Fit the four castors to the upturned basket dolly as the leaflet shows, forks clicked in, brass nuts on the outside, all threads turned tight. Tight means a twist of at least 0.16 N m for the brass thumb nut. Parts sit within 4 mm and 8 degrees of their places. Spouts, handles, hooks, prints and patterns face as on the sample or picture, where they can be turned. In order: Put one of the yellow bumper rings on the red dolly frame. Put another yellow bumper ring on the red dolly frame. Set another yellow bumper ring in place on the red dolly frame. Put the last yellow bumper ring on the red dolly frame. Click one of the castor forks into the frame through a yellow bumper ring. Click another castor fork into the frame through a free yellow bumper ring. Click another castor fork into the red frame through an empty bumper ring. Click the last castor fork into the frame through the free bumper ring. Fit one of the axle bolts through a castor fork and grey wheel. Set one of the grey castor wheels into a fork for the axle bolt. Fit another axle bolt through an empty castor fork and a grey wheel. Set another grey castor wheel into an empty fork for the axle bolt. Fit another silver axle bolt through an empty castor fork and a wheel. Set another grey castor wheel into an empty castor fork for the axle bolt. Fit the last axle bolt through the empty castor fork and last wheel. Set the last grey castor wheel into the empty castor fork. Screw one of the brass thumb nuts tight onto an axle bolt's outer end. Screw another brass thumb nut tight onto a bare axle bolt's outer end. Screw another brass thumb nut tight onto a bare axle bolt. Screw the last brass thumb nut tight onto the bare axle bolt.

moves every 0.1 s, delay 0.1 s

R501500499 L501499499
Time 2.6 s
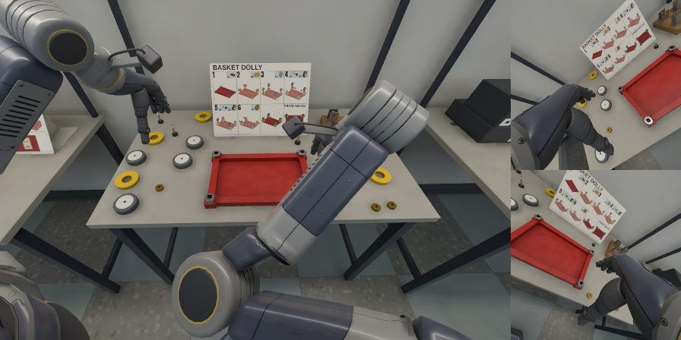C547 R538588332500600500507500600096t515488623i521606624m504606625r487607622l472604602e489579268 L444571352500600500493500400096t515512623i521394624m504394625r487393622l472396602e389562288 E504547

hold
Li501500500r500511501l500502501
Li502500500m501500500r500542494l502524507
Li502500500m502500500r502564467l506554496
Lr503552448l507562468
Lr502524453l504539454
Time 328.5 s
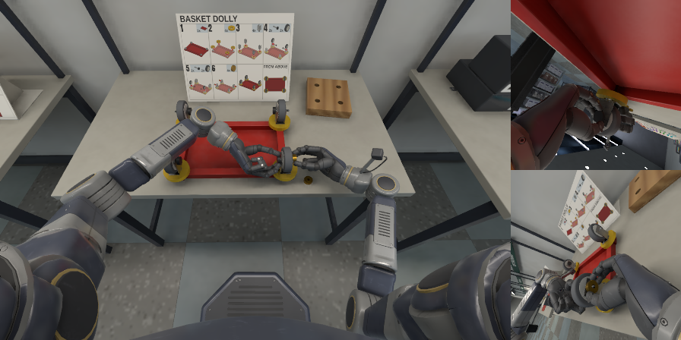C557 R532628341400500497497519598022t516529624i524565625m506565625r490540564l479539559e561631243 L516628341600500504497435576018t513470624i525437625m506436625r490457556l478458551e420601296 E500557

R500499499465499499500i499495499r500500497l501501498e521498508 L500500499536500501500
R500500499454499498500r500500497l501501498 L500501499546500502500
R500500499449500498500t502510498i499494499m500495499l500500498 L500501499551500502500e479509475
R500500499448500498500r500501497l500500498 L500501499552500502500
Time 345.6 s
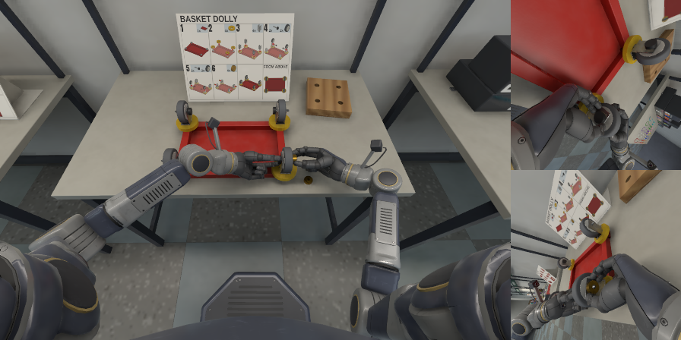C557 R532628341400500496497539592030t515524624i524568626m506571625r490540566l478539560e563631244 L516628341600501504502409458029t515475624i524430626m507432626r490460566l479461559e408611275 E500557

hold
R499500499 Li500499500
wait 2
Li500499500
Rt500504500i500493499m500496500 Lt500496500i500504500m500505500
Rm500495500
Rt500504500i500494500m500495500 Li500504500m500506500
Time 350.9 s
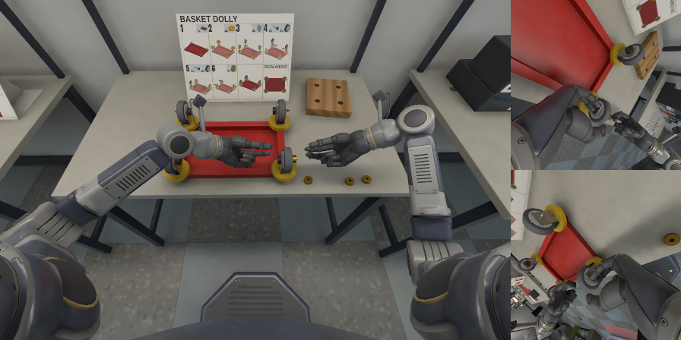C557 R540613341401506489503596526029t515524625i524569625m506569625r490540566l479539559e593616267 L508612341599509496506413451039t516480625i523426625m506426625r490460563l478460557e399600280 E500557

R500463500515492493500 L509463499510510511500r500500502
R502466499515491493500 L517470498510510511500
R506471498515491494500 L526480498510510512500
R512477497515492494500 L535489497509510512500e528468536
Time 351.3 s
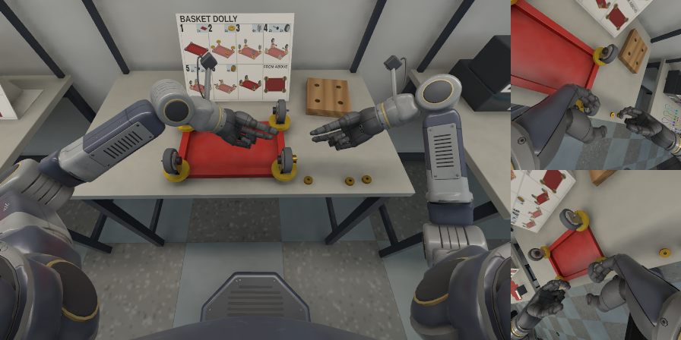C557 R541599341404521480509587548030t515524625i524569625m506569625r490540566l479539559e599608274 L511597340595529484513423437040t515481625i523426625m506426626r490460566l479461559e401584294 E500557

R521486494515492493500 L541495496509510511500e534470534
R527492492515491493500e517489490 L543497495510510511500
R531495492516491493500e520488484 L543498495510510512500
R532497492515492493500e515492484 L543497495510510512500
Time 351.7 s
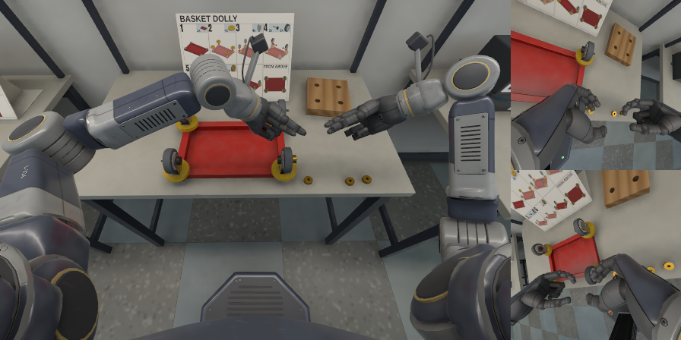C557 R549592339410536474510573568030t515524625i524569625m506569625r490540566l479539559e605603273 L528594339584548476515436425040t515481625i523426625m506426626r490460566l479461559e415571309 E500557

R532498491515492494500e509497485 L543497495510510512500
R532498491515491493500e509498485 L543498495510510512500
R532498491515491493500e513493482 L543498495510510511500
R531498491515492493500e513492481 L543498495510510511500
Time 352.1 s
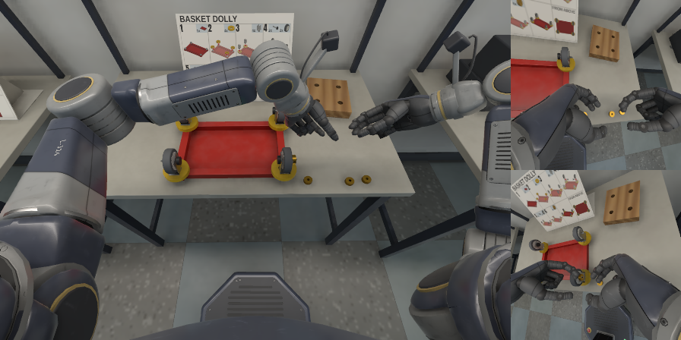C557 R564592336418551473506554584030t515524625i524569625m506569625r490540566l479539559e610601266 L547594337570566472513450414040t515481625i523426625m506426626r490460566l479461559e437560318 E500557

R531498490515492493500e508496483 L543498495510509512500
R531498490515491493500e504499486 L542499494510509512500
R531498491515491493500 L538502494510510511500
R529500491515491493500 L533508495510510511500
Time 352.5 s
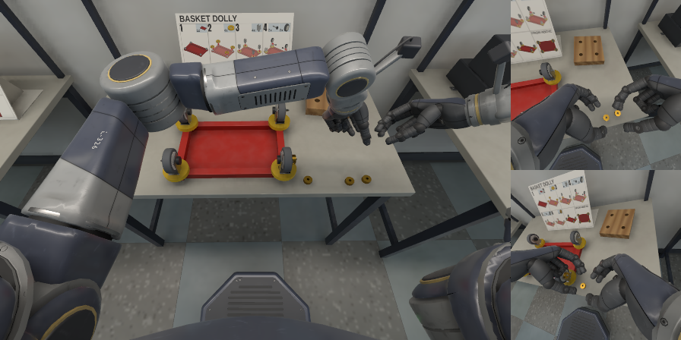C557 R579592332427565477499534594030t515524625i524569625m506569625r490540566l479539559e614598258 L565594335552581473507465407040t515481625i523426625m506426626r490460566l479461559e462552317 E500557

R523506492516492492500 L524518497510510511500
R517512493515492493500 L515527497510510511500
R509516495513492494500 L507535497510510511500e521508491
R503517498511494494500 L502539498510510512500e520510491
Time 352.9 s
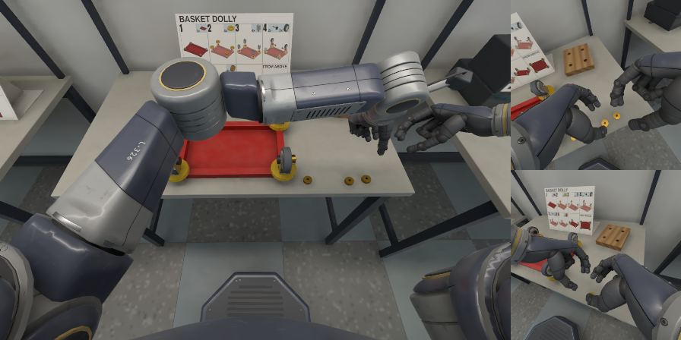C557 R590595330437576484490512599030t515524625i524569625m506569625r490540566l479539559e612602253 L576602334533592479496479402040t515481625i523426625m506426626r490460566l479461559e478552312 E500557

R500514498508496496500 L500541498510510512500e518513491
R499509498505497498500e496507498 L501542497510509511500e518516490
R499503499e499501498 L501541497510509510500e518516489
L501539497508509510500
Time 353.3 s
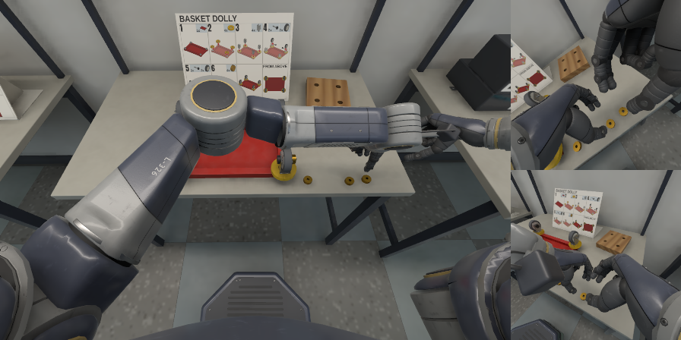C557 R591601329443581490483500598030t515524625i524569625m506569625r490540566l479539559e609606249 L576620334513599490484492402040t515481625i523426625m506426626r490460566l479461559e486557308 E500557

L500534498506507508500
L499528499505504505500
L498519499
L499510498501501500500
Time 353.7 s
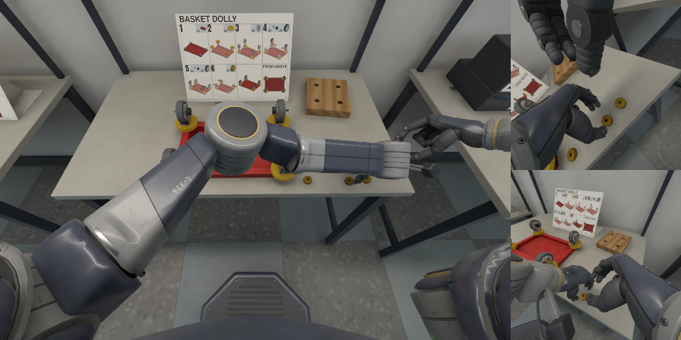C557 R591602329443582490483500598030t515524625i524569625m506569625r490540566l479539559e609606249 L576636334500600499475499403040t515481625i523426625m506426626r490460566l479461559e492565304 E500557

hold
hold
hold
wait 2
L498498499
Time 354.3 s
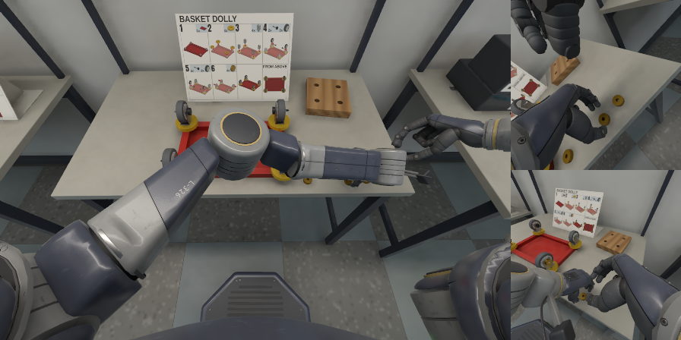C557 R591602329443582490483500598030t515524625i524569625m506569625r490540566l479539559e609606249 L576639334500600500474500404040t515481625i523426625m506426626r490460566l479461559e492566303 E500557

hold
hold
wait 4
L498503499
L498506500
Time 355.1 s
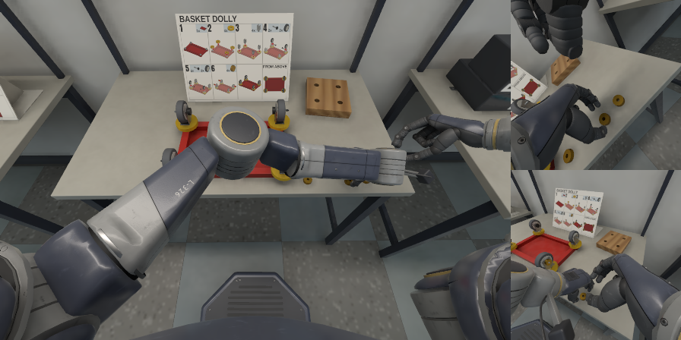C557 R591602329443582490483500598030t515524625i524569625m506569625r490540566l479539559e609606249 L576639334500600500474500404040t515481625i523426625m506426626r490460566l479461559e492566304 E500557

L498511500
L499513499
L499512498500499500500
L498508499e506502496
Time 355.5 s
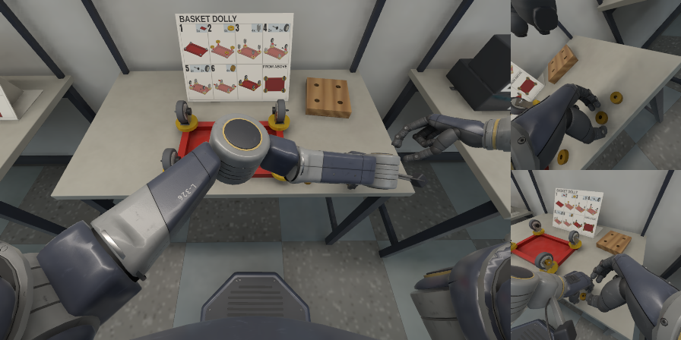C557 R591602329443582490483500598030t515524625i524569625m506569625r490540566l479539559e609606249 L576644334500600500474500403040t515481625i523426625m506426626r490460566l479461559e493569303 E500557

L499504499e504500497
hold
Lt500500499m501500500
Lt500494500i501504500m501504500
Li501505500m500505500
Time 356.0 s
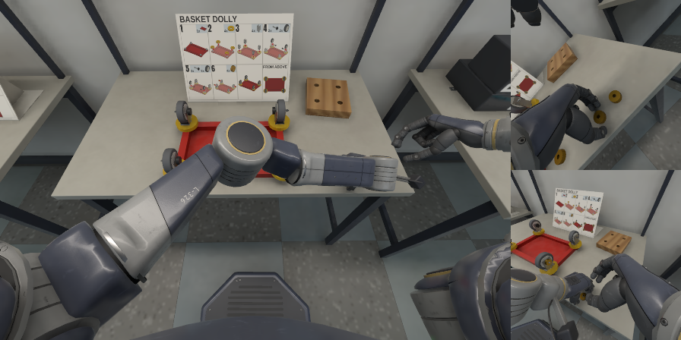C557 R591602329443582490483500598030t515524625i524569625m506569625r490540566l479539559e609606249 L576645334500600500475500403040t515481625i523426625m506426625r490460566l479461559e494569302 E500557

Lt500495500m500505500
Lt500494500i500505500m500505500
Lt501494500i500505500m500505500
Li500505500m500505500
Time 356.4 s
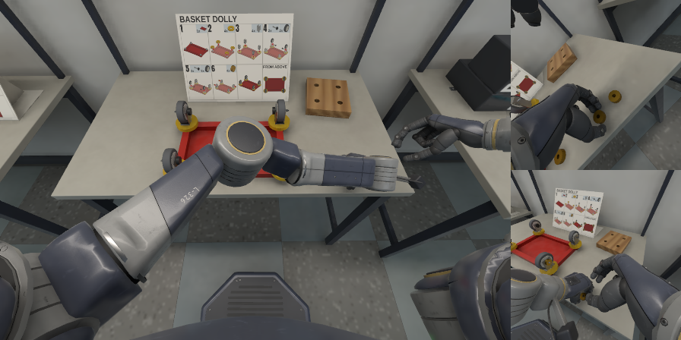C557 R591602330443582490483500598030t515524625i524569625m506569625r490540566l479539559e609606249 L576645334500600500475500403031t514477625i524431625m506432625r490460566l479461559e494569302 E500557

L498501500t501493499i500505500m500505500
Lt500493499i500505500m500505500
Lt500498499i500505500m500501500
Lt500495499i499502499m500502499
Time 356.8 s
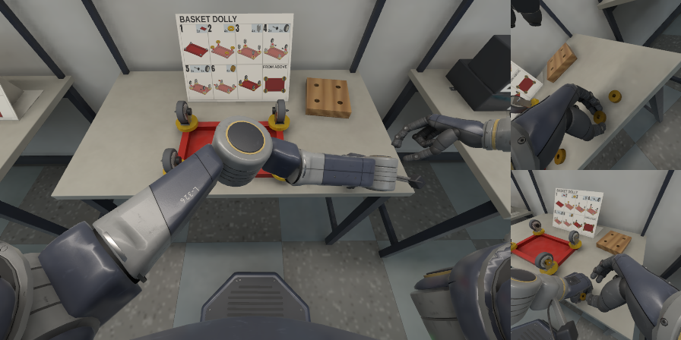C557 R591602330443582490483500598030t515524625i524569625m506569625r490540566l479539559e609606249 L576645334500600500475500403022t515474625i524437626m506437626r490460566l479461559e494569302 E500557

Lt501487497i499504499m500505498r500500498l500499498
Lt502481495i498506498m499508497r500500497l501500497
Lt502480494i499507497l501500497
Lt502480494i498509497m499509496r500500497l501499497
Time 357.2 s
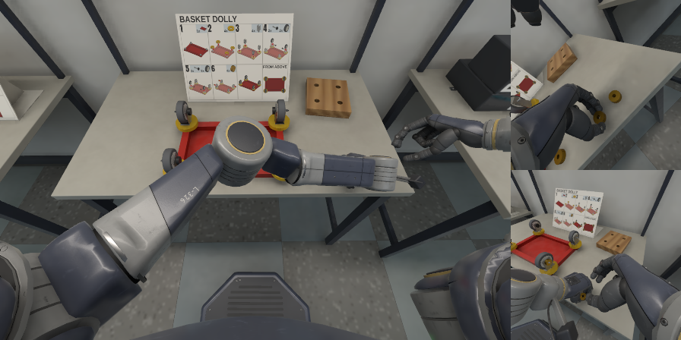C557 R591602330443582490483500598030t515524625i524569625m506569625r490540566l479539559e609606249 L576645334500600500475500403020t515473625i524438626m506437625r490460564l479461558e494569302 E500557

Lr500500497l501500498
Lt501482495l500500498
Lr500500497l500500498
L498500499
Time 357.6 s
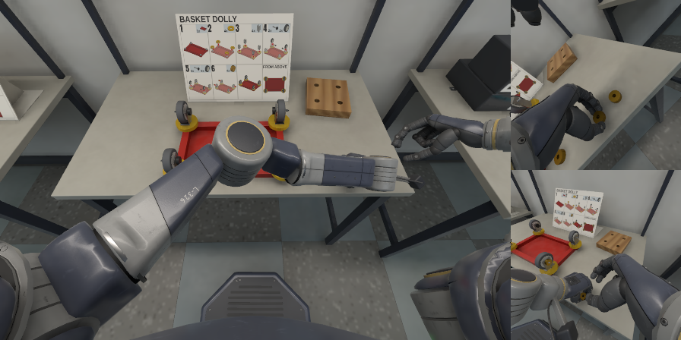C557 R591602330443582490483500598030t515524625i524569625m506569625r490540566l479539559e609606249 L576645334500600500475500403019t515472624i523438625m506437625r490460561l479461555e493569302 E500557

L498497499r500499497l500499498
L499493499
L499485499t501484496i499507498m500508497r500499498l500499498
L498477498t500487497i500506499m500507498r500499498
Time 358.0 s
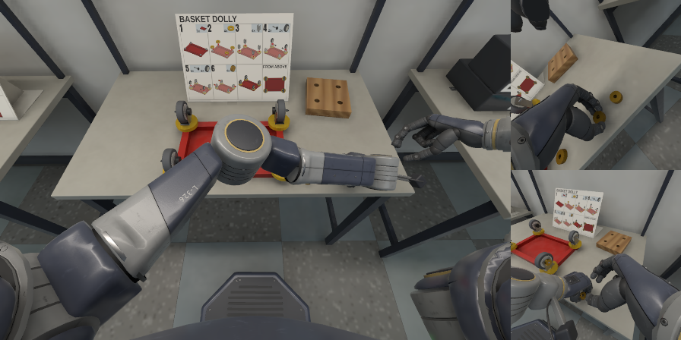C557 R591602329443582490483500598030t515524625i524569625m506569625r490540566l479539559e609606249 L576644334500600500475500403019t515472624i523438625m506437625r490459558l479460552e493569302 E500557

L496467497l500499499
L494461495i499506498r500499499e493476508
L489458492t501486496r499498499
L483460488t501484495i499507497m500508496
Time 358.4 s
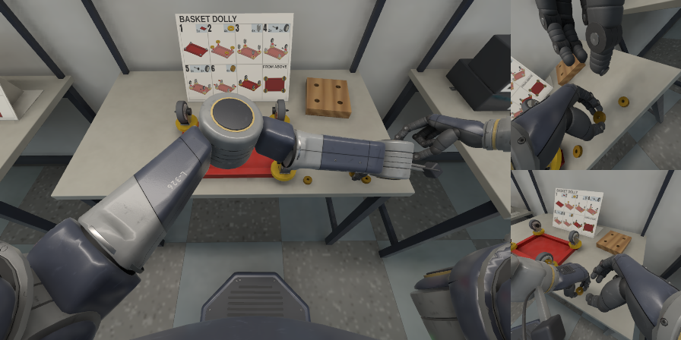C557 R591602329443582490483500598030t515524625i524569625m506569625r490540566l479539559e609606249 L574629333500600500475500403020t514472625i524438626m506437626r490458556l478459551e490561306 E500557

L475465483t502482495i499508497m500509496
L470472478t501481495m500510496
L469479477e476483510
L471485479e481486507
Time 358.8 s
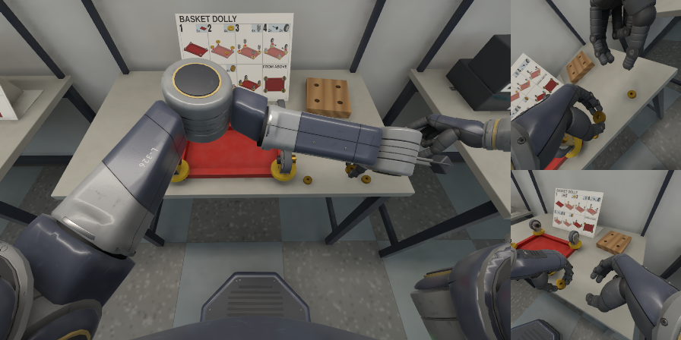C557 R591602329443582490483500598030t515524625i524569625m506569625r490540566l479539559e609606249 L563615325500600500475500403019t514472625i524439625m506437625r490457556l478458551e480552311 E500557

L478491485e485491505
L487495490e493494502
L494498495e496497501
Le500501500
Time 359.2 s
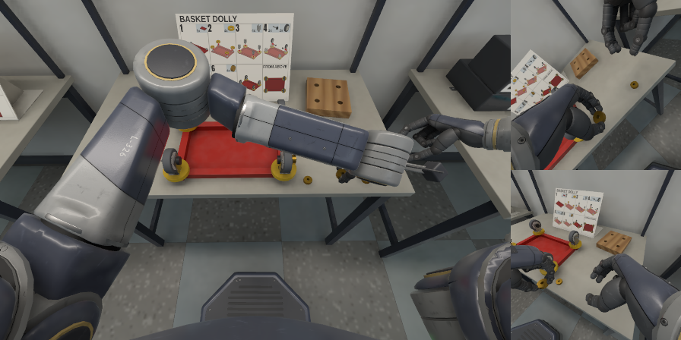C557 R591602329443582490483500598030t515524625i524569625m506569625r490540566l479539559e609606249 L556612320500600500475500403019t514472625i524439625m506437626r490457556l478458551e473547314 E500557

L499499499
hold
B500501500
B500508500
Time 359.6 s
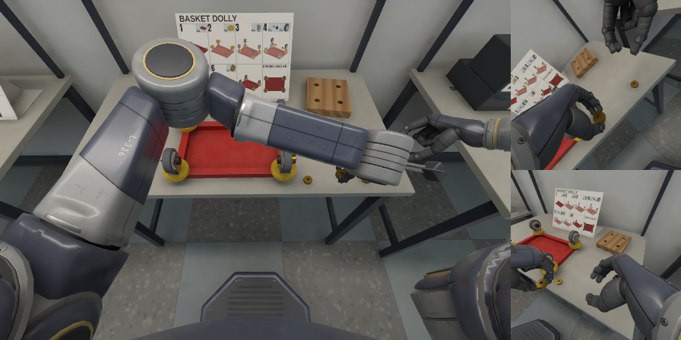C557 R591602329443582490483500598030t515524625i524569625m506569625r490540566l479539559e609606249 L555612320500600500475500403019t514472625i524439625m506437626r490457556l478458551e473546314 E500557

B499520500
Lt503482495 B498534500
B498546501
B498555501
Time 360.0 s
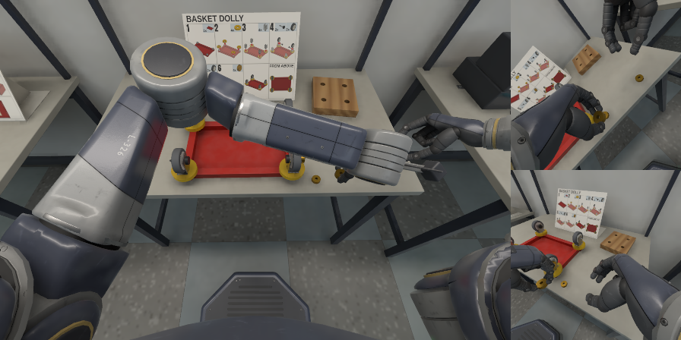C557 R590602329443581490483500598030t515524625i524569625m506569625r490540566l479539559e610606249 L554612320500600500475500403019t515472625i524438625m506437626r490457556l478458551e473546314 E500557

Lt501487496i499505498m500507497 B498559500
B498560500
B498556500
B498550500
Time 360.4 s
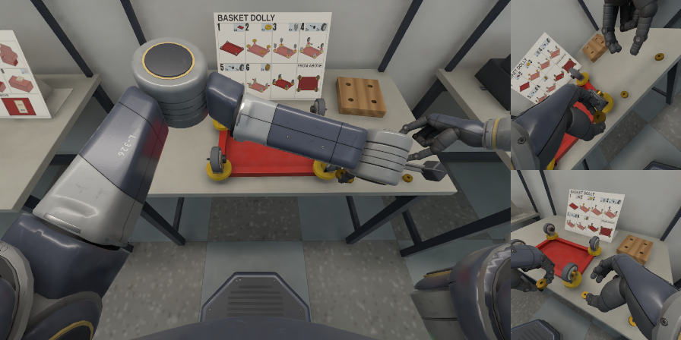C557 R591602329443582490482500598030t515524625i524569625m506569625r490540566l479539559e613606249 L556611320500600500475500403020t515472625i524438625m506437625r490457556l478458551e477546314 E500557

B498540500
B499528501
B500514501
hold
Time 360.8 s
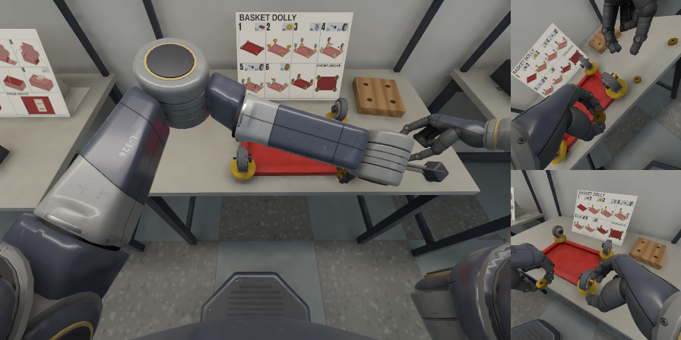C557 R592601329443582490483500598030t515524625i524569625m506569625r490540566l479539559e612606249 L556611320501600500475500403020t515472624i524438625m506437625r490457556l478458551e476547314 E500557

hold
hold
hold
hold
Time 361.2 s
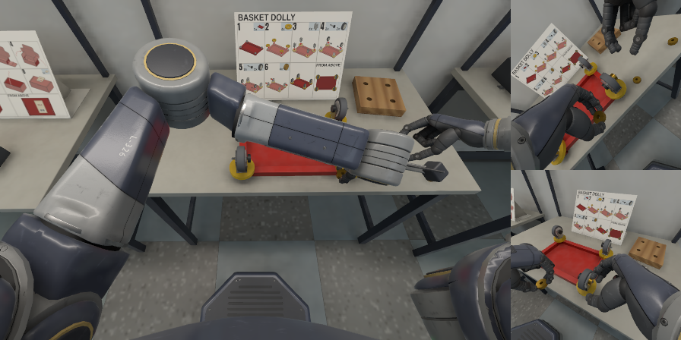C557 R591602329443581490483500598030t515524625i524569625m506569625r490540566l479539559e608606249 L555612320500600500475500403020t515472624i524438625m506437625r490457556l478458551e472547313 E500557

hold
hold
hold
hold
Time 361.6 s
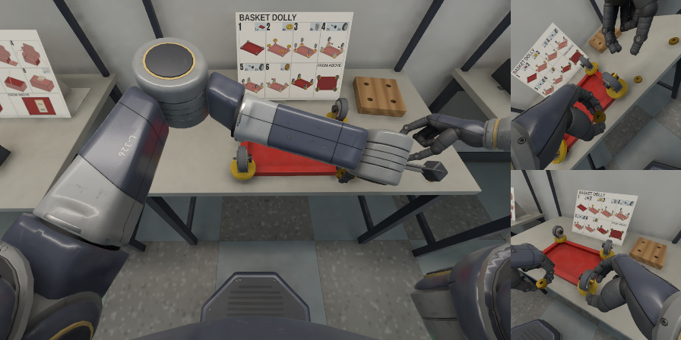C557 R591602329443582490483500598030t515524625i524569625m506569625r490540566l479539559e609606249 L556611320500600500475500403020t515472624i524438625m506437625r490457556l478458551e473546314 E500557

R499498499t500499500m500501500
R498494499499501500500 L496497500499499499500
R498488499498501501500 L493495501497497498500
R499477499496502503500 L488493503495494496500
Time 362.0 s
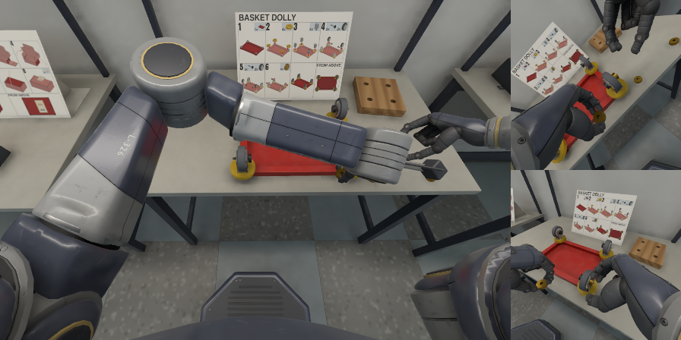C557 R591600329443581490483501599031t515524625i524569625m506570625r490540566l479539559e610606250 L555611320501600499476499403020t515472624i524438625m506437625r490457556l478458551e472546314 E500557

R500467499494504505500 L483490504492492494500
R498458500492505506500 L478488505490490493500
R495455500491505507500e520466510 L475488506488488493500e469500506
R487461502491505507500e519466505 L474489507488488493500
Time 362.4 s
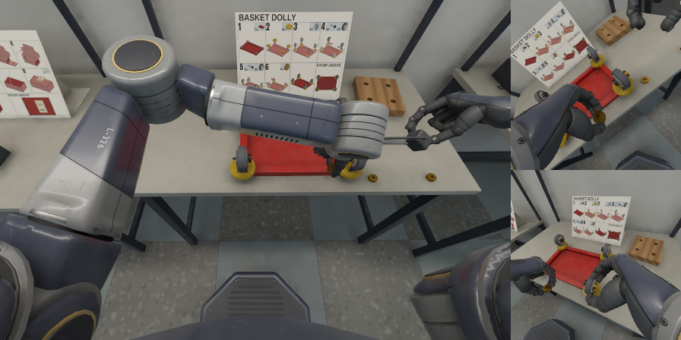C557 R591585330436575485489510599031t515524625i524569625m506570625r490540566l479539559e615598254 L548607322511599487488488401020t515472624i524438625m506437625r490457556l478458551e463547316 E500557

R478471502490506507500e511477507 L474491507488488492500
R466483504490506507500e502491511 L473496507488488492500
R456493506491506507500e497500513 L472499508488488492500
R451498507491506508500e495504514 L471500507488488492500
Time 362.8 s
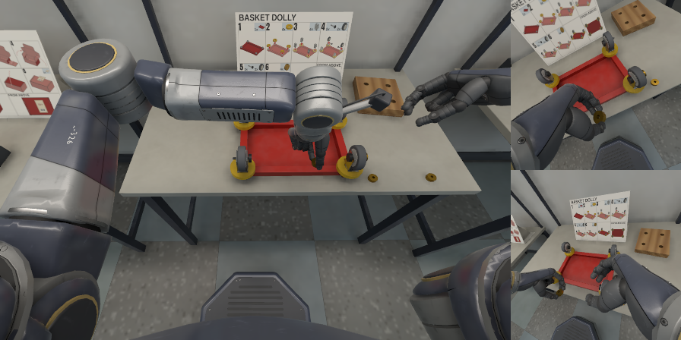C557 R582574331428567481495522597031t515524625i524569625m506570625r490540566l479539559e620588257 L538604324524593474502473404020t515472624i524438625m506437625r490457556l478458551e447549318 E500557

R450500507490506508500 L471500507488488492500t500487497i499505499m500508497
R449501507490506507500 L472500507488488492500
R449500507491506507500 L472500506488488492500
R449500507491506507500 L471500506488488493500
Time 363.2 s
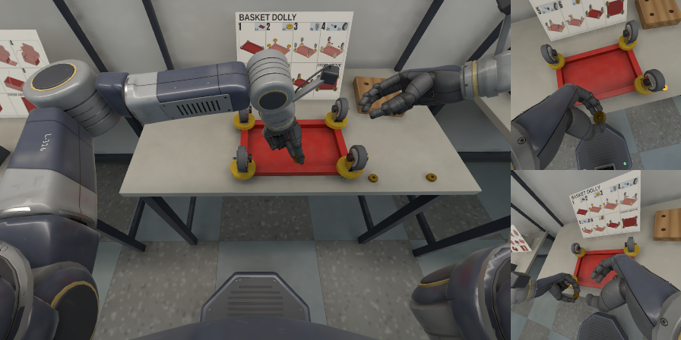C557 R560574334420556479500536593031t515524625i524569625m506570625r490540566l479539559e618589264 L527604327541584464515455412020t515472625i524438625m507437625r490457556l478458551e431555316 E500557

R449501506491506507500 L471501506488488493500e467514488
R449501506490506507500 L472501507488488492500e468514486
R449500507490506507500 L472501507488488492500
R449501507491506507500 L471501506488488492500
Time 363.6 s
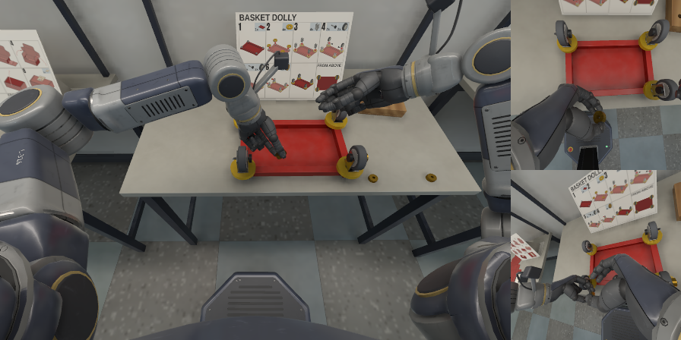C557 R535574338412542479504551586031t515524625i524569625m506570625r490540566l479539559e613590274 L514604331559569458524435428020t515472625i524438625m507437625r490457556l478458551e417562311 E500557

R450502506491507507500 L471501506488488492500
R455506505491507508500 L472501505488488492500
R462513504491506508500 L472501505488488493500e478514481
R474525503490506507500 L473501505488488493500e480513481
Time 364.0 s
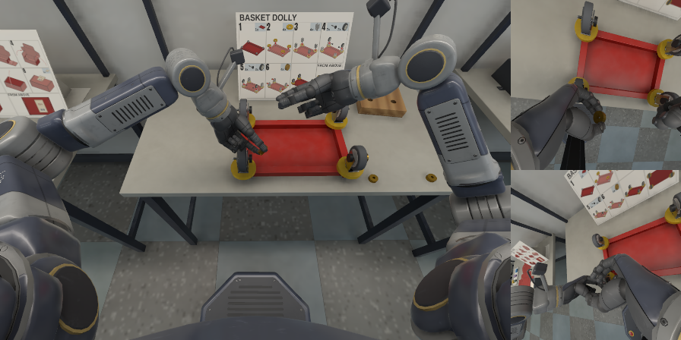C557 R514576341406529482505563578031t515524625i524569625m506570625r490540566l479539559e607591284 L503604334575553459527420446020t515472625i524438625m507437625r490457556l478458551e405571303 E500557

R484535501490506507500 L473501505488488492500e483516480
R493544500491506507500 L473501505488488492500e484516479
R499550499491506507500 L474503505488488492500e486514480
R501552498491506507500 L476507504488488492500
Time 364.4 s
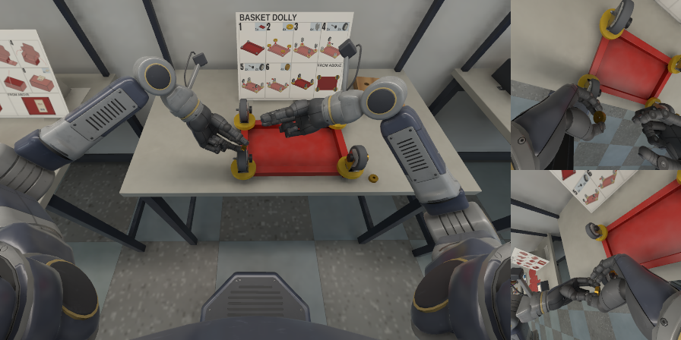C557 R508592342402517487504574567031t515524625i524569625m506570625r490540566l479539559e601602280 L491604337587536466525409467020t515472625i524438625m507437625r490457556l478458551e397577294 E500557

R501552498490506507500e484530467 L478511504488488492500
R500552498491506506500e483525470 L481516503488488493500
R499549498492505505500 L483520502488488493500
R498542498493504504500 L485522501488488492500
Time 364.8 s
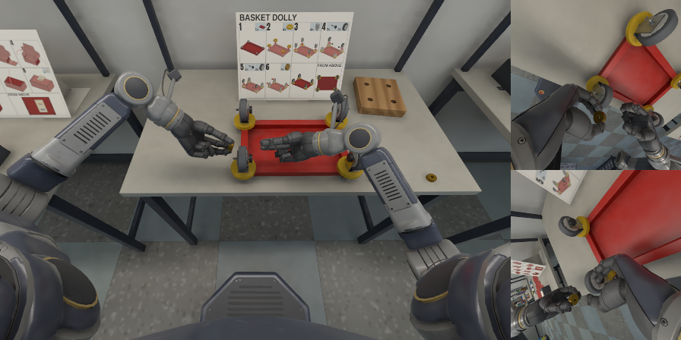C557 R508614342400505494501583556031t515524625i524569625m506570625r490540566l479539559e594616265 L482610339596520478518402489020t515472625i524438625m507437625r490457556l478458551e393584285 E500557

R497533499495503503500 L486523501488488492500
R497521499 L487524501488488493500
R497511498499500500500 L489524501489489493500
R499504499 L492522500492491495500
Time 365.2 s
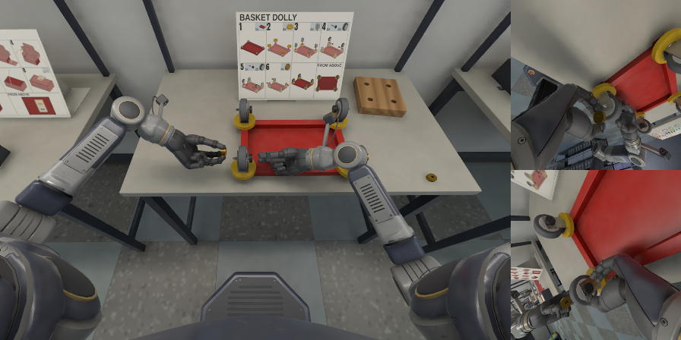C557 R507627342400500498499586550031t515524625i524569625m506570625r490540566l479539559e587623258 L476620341600506494506401509020t515472625i524438625m507437625r490457556l478458551e393594276 E500557

R500501499500500500500 L496519500494494496500e503510492
L500513500496497498500
L503508500
L503504499500499500500
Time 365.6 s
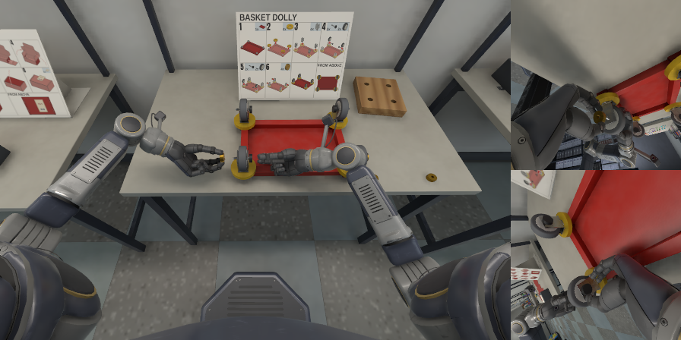C557 R506628342400500498499587550031t515524625i524569625m506570625r490540566l479539559e586623258 L475626341600500502500401517020t515472625i524438625m507437625r490457556l478458551e394599272 E500557

L501501499
R500499499
hold
hold
hold
